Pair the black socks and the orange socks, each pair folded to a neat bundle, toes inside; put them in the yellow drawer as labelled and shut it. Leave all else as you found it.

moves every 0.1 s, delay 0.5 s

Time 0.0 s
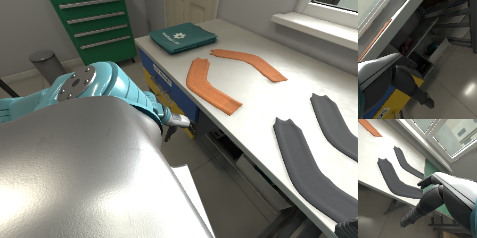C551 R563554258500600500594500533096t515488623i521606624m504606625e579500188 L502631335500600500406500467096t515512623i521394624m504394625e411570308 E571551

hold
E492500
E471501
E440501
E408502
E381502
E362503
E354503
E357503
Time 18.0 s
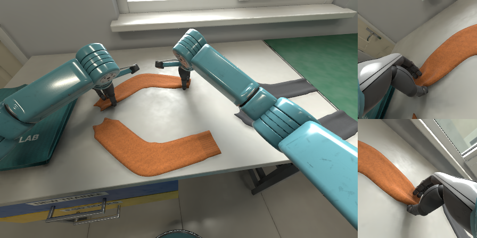C552 R507596372500600504510496599031t515519625i521564626m504567625e557566297 L437596348497600503574505432032t515482625i521435626m504433625e401566285 E500552

Rt500507500i500492498m500495500 Lt500493500i500507499m500505500
Rt500507499m500495500 Lt500495500i500506499m500505500
Rt500508499m500495500 Lt500495500m500505500
Rt500507499m500495500 L500502500t500493500m500505500
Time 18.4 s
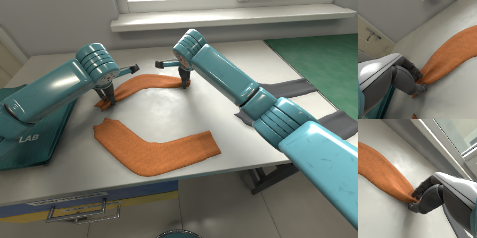C552 R507596372500600504510496599018t515525625i521556626m504561625e557566297 L437596348497600503574505432019t515476625i521444626m504439625e401566285 E500552

R500502500t500507500m500495500 Lt500493500m500505500
Rt500503499m500495500 Lt500492499m500506499
Rt500508498i499496499m500498499 Lt500492499m500505499
R500502500t501515495i499491496m500496497 L500501500t500489497i499506498m500503498
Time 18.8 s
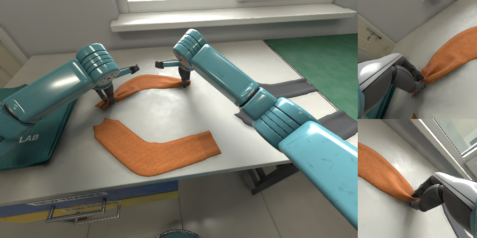C552 R507596372500600504510496599004t515532625i521549625m504554625e557567297 L437596348496600503574505432005t515469625i521451625m504446625e401566285 E500552

R500497500t501521493i498487495m500495497 L500497500t501482494i499511496m500505497
R500490500t502522493i498487495 L500490500t502477492i498514494m500507496
R500479500 L500479500e498485505
R499474500 L500474500e495474506
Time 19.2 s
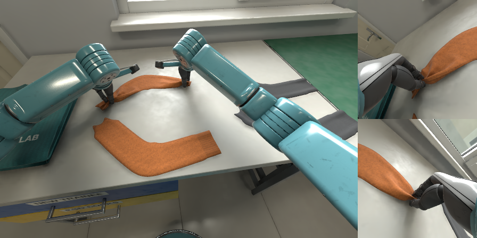C552 R507596372500600505510495599001t515533625i521550626m504549626e557567297 L437596347496600503574505432001t515466626i521450625m504451626e401566285 E500552

R500482500 L499482500t502478492i498514494e496480504
L499494500e498492501
hold
Li501515494
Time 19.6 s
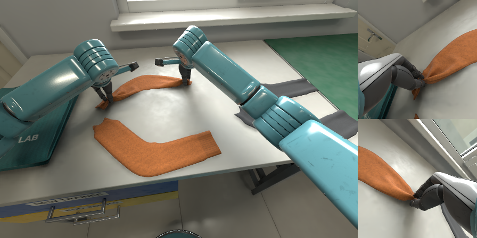C552 R507593372500600504510496599000t514534625i518549625m504549625e557566297 L438593347496600503574505432000t515464625i522450625m503452625e401565285 E500552

hold
hold
hold
hold
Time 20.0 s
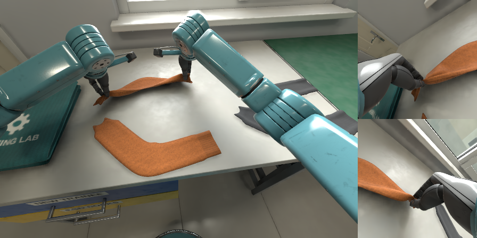C552 R507587372500600504510496599000t514534625i517549625m504549625e556562299 L437587347496600503574505432000t513464625i518450625m503452625e400558287 E500552

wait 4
R503491490499498500500 L503491493499505500500e495493499
R507481479498495499500 L505481486498511500500e489484497
R510471470497492499500e523493502 L507471481496517499500e483472495
R511465466495490499500e530481505 L507466479495521499500e481462493
R511461464494488499500e533469506 L507462479494525500500e480457489
R512461464494487498500e529468504 L507461480493528500500e482459486
R513463461493486498500e526471501 L508465478493530499500e484470485
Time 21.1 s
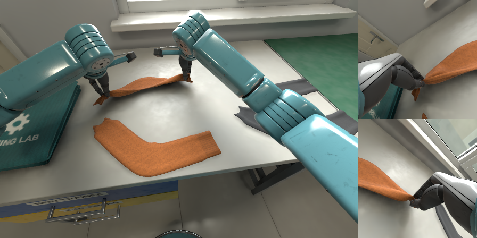C552 R507586370500600504509496600000t514534625i517549625m504549625e558562298 L438586346496600503572505430000t514464625i520450625m503452625e399557287 E500552

R513469458493486499500e529471498 L509472474493530499500
R515480454494487499500e535472494 L510481471493528499500
R518490450494487499500e539475489 L511489469493526499500
R518497448493488499500e539476486 L511496467494526499500
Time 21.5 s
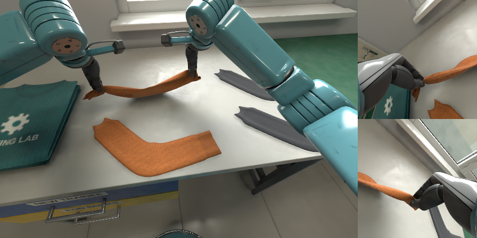C552 R512572357502600499495501600000t514534625i517549625m504549625e569555300 L441572338496600498548500412000t514464625i520450625m503452625e392542284 E500552

R518499448494488499500e538475483 L511499465494525499500
R518500448494488499500e534481482 L511501465494525499500
R518501449494488499500e528490483 L512501465494524499500
R517501452494489499500t502522492 L511501467494522499500
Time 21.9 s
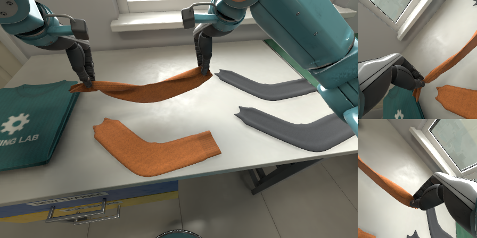C552 R518559339505600492476509597000t514534625i517549625m504549625e582544299 L445560326494599490507490401000t514464625i520450625m503452625e386533278 E500552

R515500458494490499500 L509501471495520500500
R510500470496493499500 L506501480496515500500
R506500481497496499500 L504501488497509500500
R503500491 L502501495
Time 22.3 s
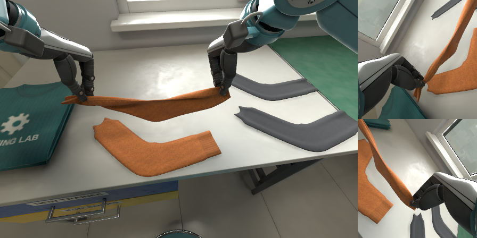C552 R526559317509599486459517590000t515534625i517549625m504549625e599535293 L449559312490598485469482406000t514464625i520450625m503452625e382534274 E500552

L500500498500501500500
hold
R500500500
hold
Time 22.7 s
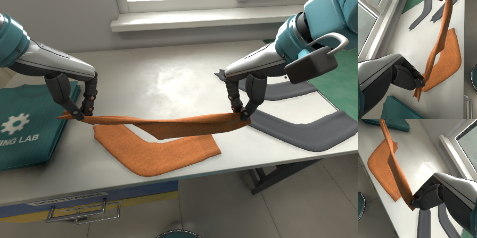C552 R532559299513597481448523582000t515534625i517549625m504549625e606534288 L453559299486597482444477420000t515464625i520450625m503452625e381534273 E500552

B498502499
B490509494
B479519486
B469528479
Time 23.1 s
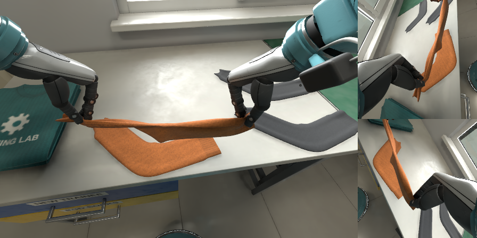C552 R533559297513597480447524581000t515534625i517549625m504549625e607534287 L454559298485597482441476423000t515464625i520450625m503452625e381534272 E500552

B463534475
B460537474
B461537474
B465533477
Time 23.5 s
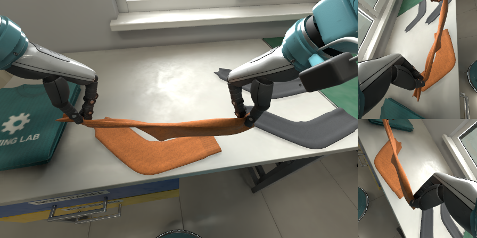C552 R533559297513597479447525581000t515534625i517549625m504549625e607534288 L453559298485597481441476423000t515464625i520450625m503452625e381534272 E500552

B472526481
B482516488
B493506495
hold
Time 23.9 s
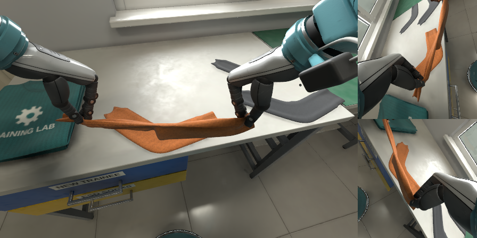C552 R533559297513597480447524581000t515534625i517549625m504549625e608534290 L454559298485597481441476423000t515464625i520450625m503452625e382534274 E500552

hold
L500500500
hold
hold
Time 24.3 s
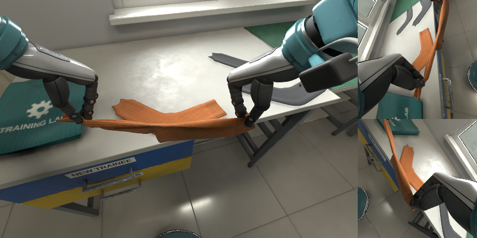C552 R533559297514597480447524581000t515533625i517549625m504549625e608534288 L454559298485597482441476422000t515464625i520450625m503452625e381534273 E500552

hold
hold
R500508507 L500508507
R500516515 L500516515
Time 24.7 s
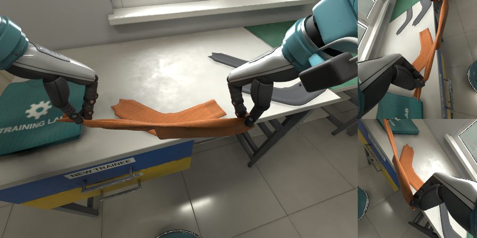C552 R533559297513597480447524581000t515533625i517549625m504549625e607534287 L454559298485597482441476423000t515464625i520450625m503452625e381534272 E500552

R500520519 L499520520499500500500
R499520520 L499520521
R500518523501500501500 L500518524501500499500
R500516526503500502500 L501516527502500498500
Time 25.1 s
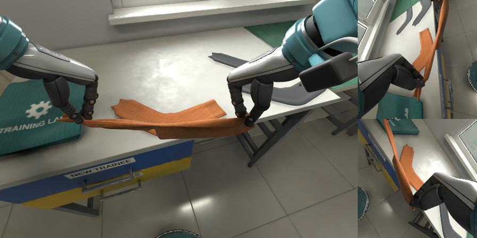C552 R533559297513597480447524581000t515533625i517549625m504549625e607534287 L454559298485597482441476423000t515464625i520450625m503452625e381534273 E500552

R501515528504500502500 L500515528503500498500
R501516529504500502500 L500516528504500498500
R501517529504500503500 L500518529505500497500
R501520528506500504500 L500520528506500496500
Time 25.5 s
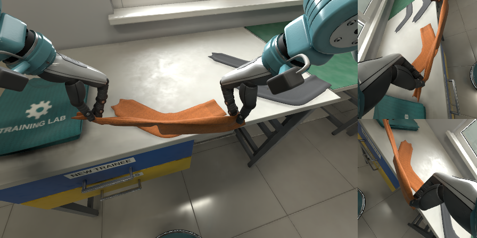C552 R532567305513597480447524581000t515533625i517549625m504549625e607539287 L453568306485597481441476423000t515464625i520450625m503452625e382539274 E500552

R501523525506500504500 L499522525506500495500
R501524522506500504500 L499524522506500496500
R501525517507500504500 L499525518506500496500
R502525513507500504500 L500525513506500495500
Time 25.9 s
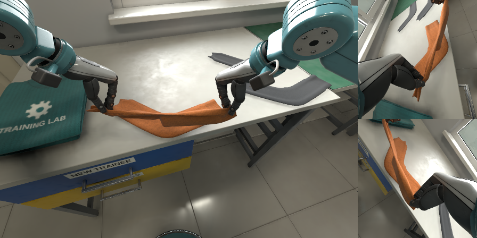C552 R532574318510598484446519582000t515534625i517549625m504549625e607545287 L454574319488598485441481422000t515464625i520450625m503452625e383543275 E500552

R501521509506500504500 L499521509506500496500e495508491
R501516506504500503500 L499516506504500497500
R500509503 L500509503502500498500
hold
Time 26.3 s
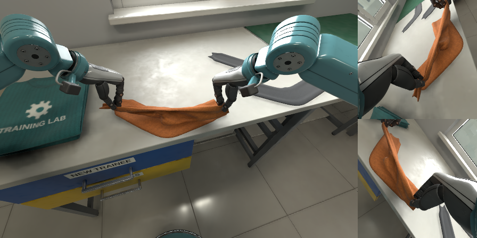C552 R533584328505600492445509583000t515534625i517549625m504549625e609551285 L454584330494600493440491421000t515464625i520450625m503452625e383549274 E500552

hold
hold
R501501502t502519494i502489496m501497498 L500500502t502481493i500512495m501503498
R501501505t501509496i503499499m500506499 L500501505t501492497i501500499m501494500
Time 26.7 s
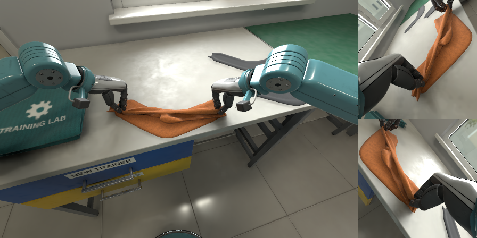C552 R533592332500600500445500584000t515534625i517549625m504549625e611557281 L454592334500600499439499420000t515464625i520450625m503452625e382553271 E500552

R500501509t501497498i502514501m500514500 L500501509t501505499i502488501m500483502
R500501513t500492499i502517501m500517501e497497505 L500501513t500510499i501487500m501486500
R500500516t500490500i502517500m500513501 L501500516t500512499i501483500m501488499
R500499518t500494501i502510499 L501499518t500507500i500491499
R500496518i501503499m500502500 L501497518t500502500
